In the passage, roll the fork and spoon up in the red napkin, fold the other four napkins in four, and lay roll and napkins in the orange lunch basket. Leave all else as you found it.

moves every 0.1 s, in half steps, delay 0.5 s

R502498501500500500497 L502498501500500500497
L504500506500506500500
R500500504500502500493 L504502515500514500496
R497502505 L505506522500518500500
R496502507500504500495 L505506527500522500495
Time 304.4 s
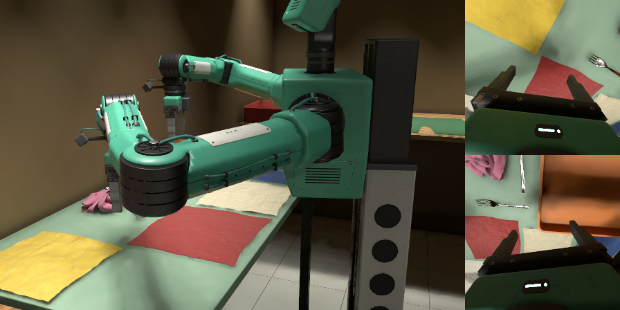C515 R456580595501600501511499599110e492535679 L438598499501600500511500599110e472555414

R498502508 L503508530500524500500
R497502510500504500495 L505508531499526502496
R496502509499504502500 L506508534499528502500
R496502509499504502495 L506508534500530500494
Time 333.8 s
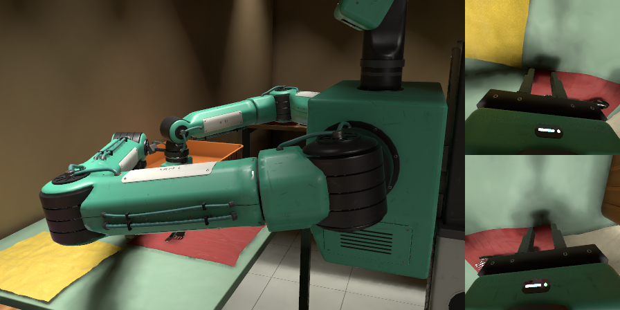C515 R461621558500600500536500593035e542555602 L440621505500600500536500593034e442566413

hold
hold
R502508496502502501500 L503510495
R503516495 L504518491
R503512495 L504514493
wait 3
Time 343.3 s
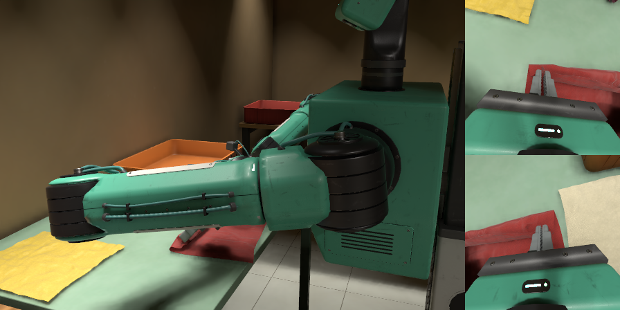C515 R491619544439576524537500593002e568562610 L471619495439576523536500593006e443567415

R500500500501502498510
R500500500501502498511 L500500496500498500506
R500498500500500500500
R501498498500500500505 L501498498500500500505
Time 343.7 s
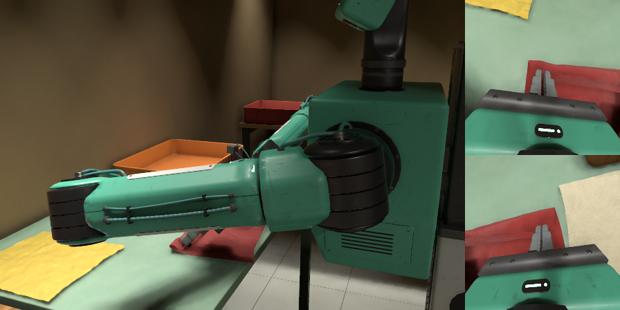C515 R491621544440576524536500593002e569563610 L472621494440577523536500593006e443568415

R501498498500500500500
hold
R504498496498500495500 L504498497498500495500
R510496494496500489500 L510496494497500487500
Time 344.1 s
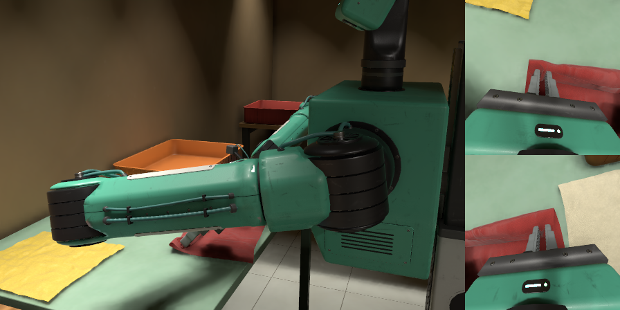C515 R491621544441577524537499593013e568563610 L472621494440577523535500593012e443568415

R518492491492500480500 L519494489493500479500
R526490488489500472504 L528490489489500472505e496496489
R530484488488500470500 L532484489490500471500
R533482487490500471508 L531482486490500471509
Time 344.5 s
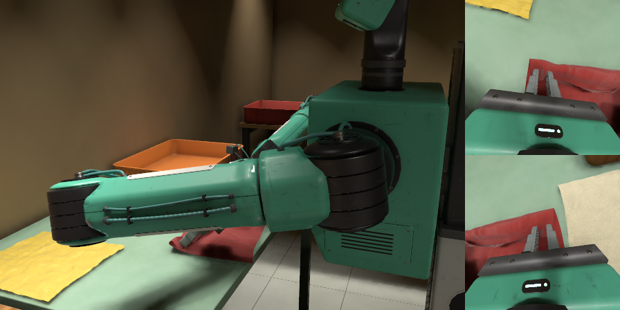C515 R491621544441577524537500593018e569563610 L472621494440577522536500593017e443568415

R535480488489500472500 L532480485489500472500
R537478489491500473505 L534478486491500473505
R540480491491500473500 L538480487491500473500
R540484491489500472500e505478503 L538486485489500472500
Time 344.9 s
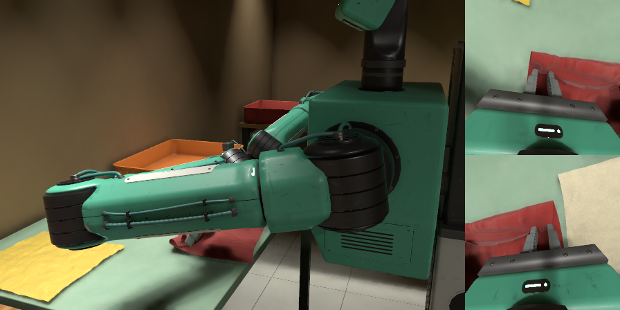C515 R495620542454587518537500593022e568560610 L476620493454587517536500593022e443568413

R546492489489500472500 L544494484489500472500e502508501
R551498487491500473500 L549500482490500475500e499496502
R552504485492500476500 L551504483492500476500e500488504
R545504486493500479500 L546506485493500479500e501496503
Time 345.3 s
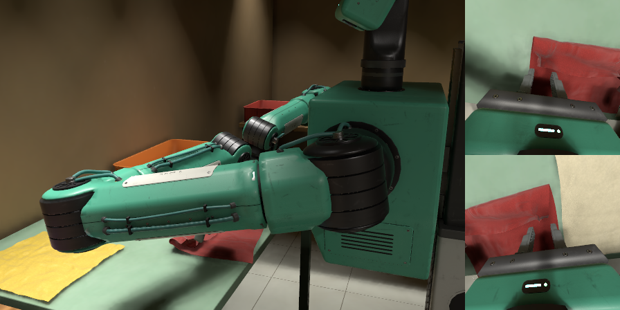C515 R503615540473596511537499593035e569556611 L484615490473596511536500593035e442569411

R529502490495500487500 L528504489495500487500
hold
hold
hold
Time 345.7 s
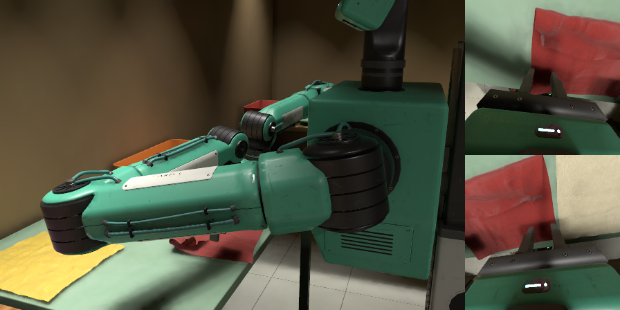C515 R512614538490599504537500593035e570552611 L492615487490599504536500593035e443569412

R501500498
Re500500500 L501500498e501498498
R501500498 Le500494496
Re498490499 Le502492496
Re498486499 L499500497e503490495
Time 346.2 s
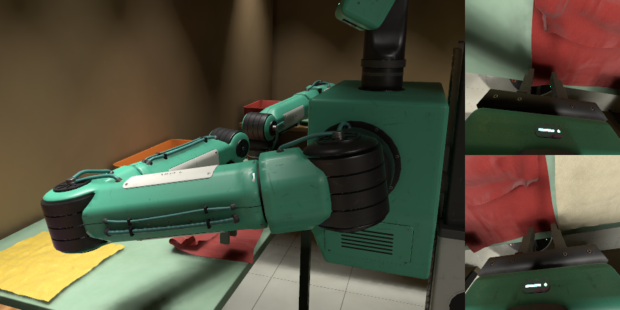C515 R518615537500600500537499593035e571552611 L498615485500600500536500593035e443569412

R499500497e496482498 Le503486495
Re496482498 Le504486496
Re496480498 Le504484496
Re496478498 L501500498e504482496
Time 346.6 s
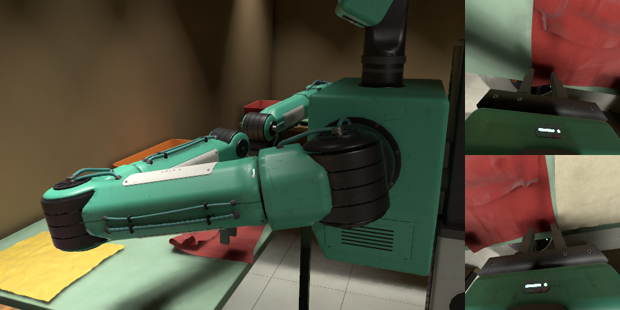C515 R518615537500600501537499593035e571552611 L498616485500600500536500593035e443568412

Re496480498 Le504484496
R501498498e496480498 Le504484496
Re496480498 Le506484496
Re496480498 Le506484496
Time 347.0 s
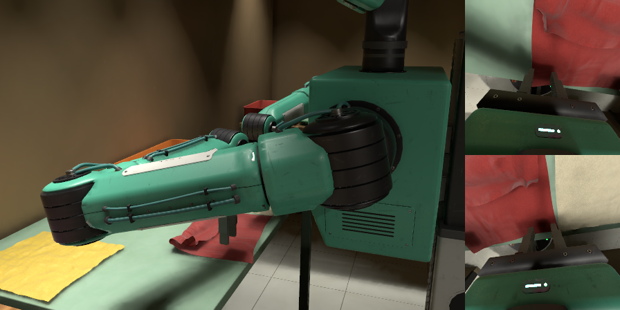C515 R518615537500600500537499593035e571549611 L498616485500600500536500593035e443566411

Re496480498 Le506482496
R501498498e496482498 L501498498e504486496
R501496498e498488499 L501496498e504490497
Re498494499
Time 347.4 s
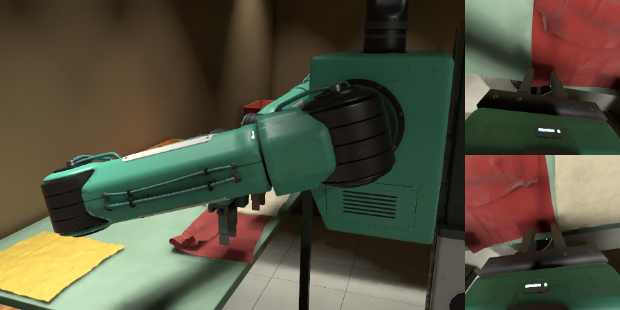C515 R518615537500600500537499593035e570544611 L498616485500600500536500593035e444562410

hold
hold
hold
hold
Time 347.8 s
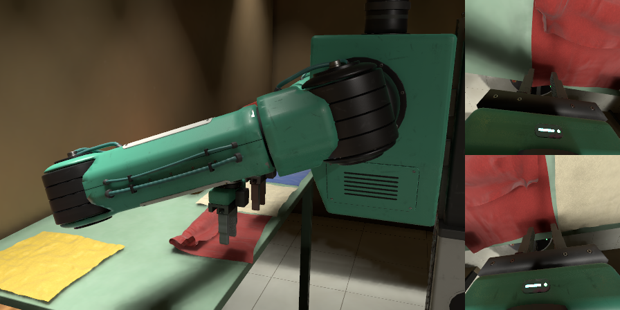C515 R518615537500600500537499593035e569540610 L498616485500600500536500593035e445558409

R509504495 L514504494
R517510493 L529510490
R521514493 L540514486
R523516494 L542516487
R521520493 L538520487
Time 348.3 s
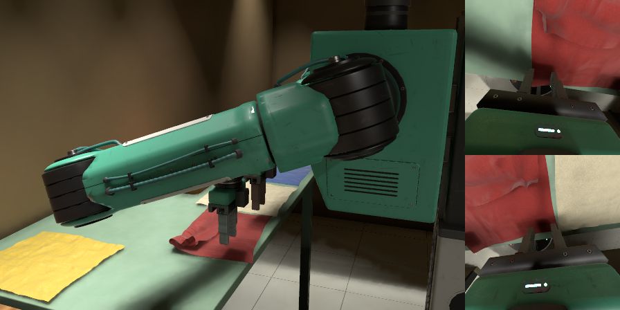C515 R518615537500600500537499593035e569539610 L498616485500600500536500593035e446558409

R519520494 L529520490
R513518495 L521520493
R511518496 L513518495
R506512496 L506510496
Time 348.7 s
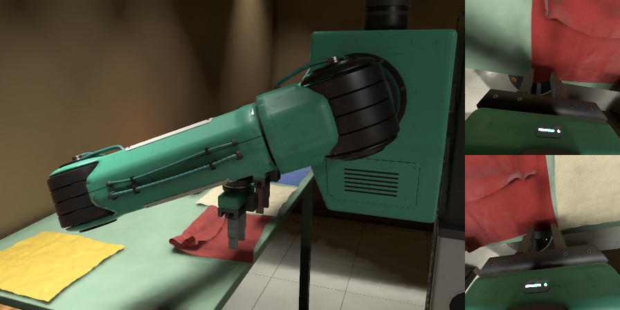C515 R521618536500600501537499593035e570540610 L504618483500600500536500593035e447560411

L504502497
hold
hold
L501500498500502500500
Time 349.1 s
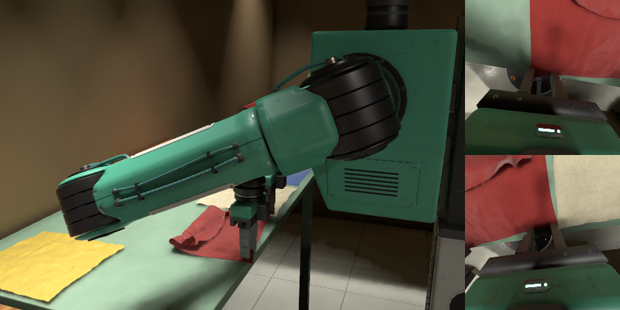C515 R524622535500600500537499593035e572543610 L509623482500600500536500593035e449565412

R496500500497500501500 L498502499
R493502501 L496502500
R496502500 L496504500
R499502497 L498504499
R501504498 L499504497
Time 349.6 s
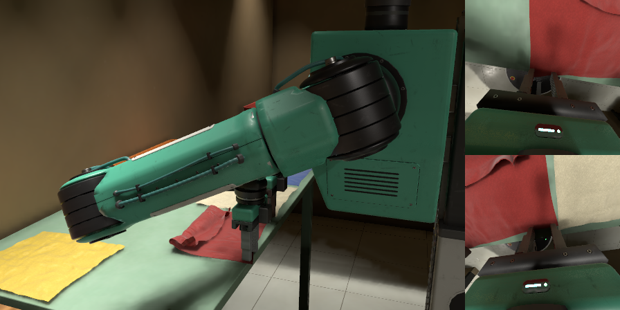C515 R525624535500600500537499593035e572544610 L510624482500600500536500593035e449566412

R503504499 L502504496
R501504498
hold
hold
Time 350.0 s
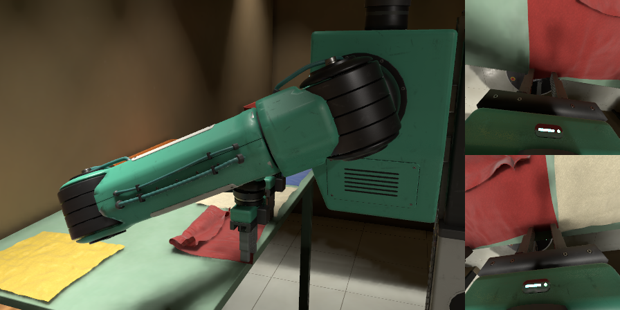C515 R524624535500600499537501593035e573544610 L509625482500600500537500593035e449566412

R502504496500498500496 L501504498500500500496
L502504501
R501502494500500500496 L504504502500500500496
R500502491498500499496 L503504504
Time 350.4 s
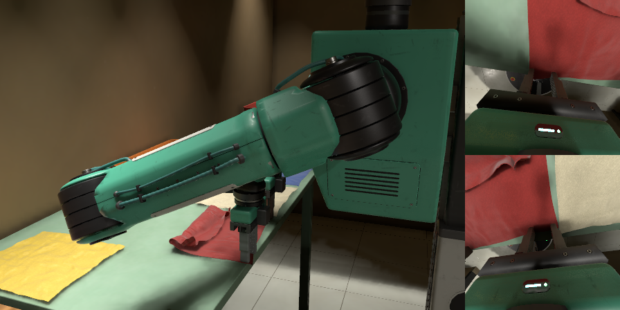C515 R524625535500600500537500593035e572544610 L509625482500600500537500593035e449566412

R498502490498500499496 L503504504500500500496
R498504490500500500496 L504502504
R500502491499500502496 L504502504500500500496
R500502491499500502496 L504504506
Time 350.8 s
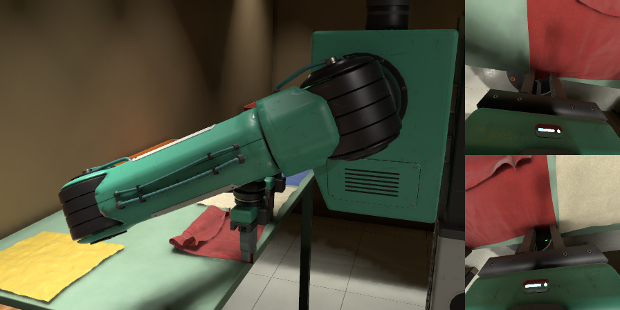C515 R524625535500600500536500593030e572544610 L509625483500600500537500593027e449566412

R500502491500500500496 L504504504500500500496
R498502490498500499496 L504504504
R498504490498500499496 L503502504500500500496
R499504493500500500496 L503502504
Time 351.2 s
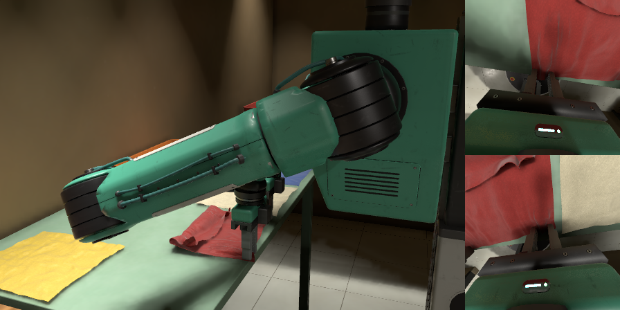C515 R523625534500600500536500593023e570545609 L510625484500600500537500593023e450566414

R500502496500500500496 L502504501502500501497
R502502496500500500497
R502502496500500500497 L501504498500500500497
R502504496
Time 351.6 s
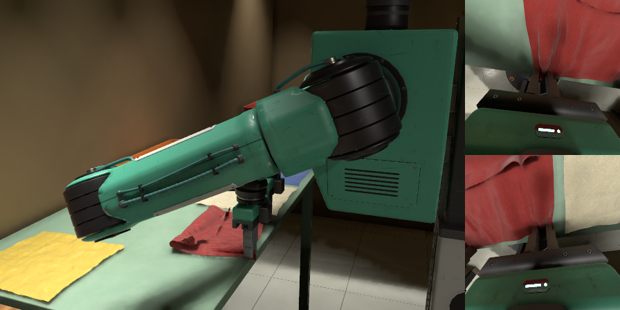C515 R523625533500600499536501593014e569545609 L510625485500600500537500593011e450567415

R501504498500500500497 L501502498
hold
R501502498 L501504498
hold
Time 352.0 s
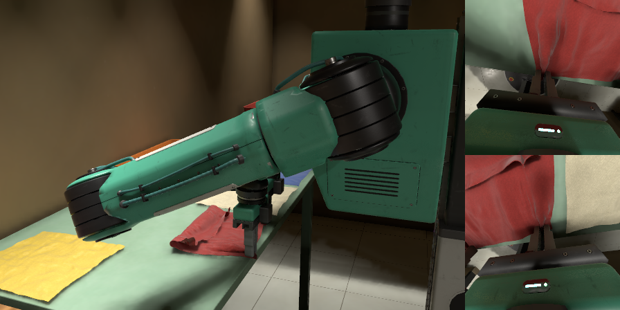C515 R522625532500600500536500593005e568545609 L511625485500600500537500593006e450567416

hold
R502504496500500500505
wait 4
R496492500497500496500 L493490501500500496500
R487478503495500491500 L485474504497500492500
R480466504495500488500 L480462504496500489500
R479462505495502488500 L479458503495500487500
R479464505495502487500 L476458504495500487500
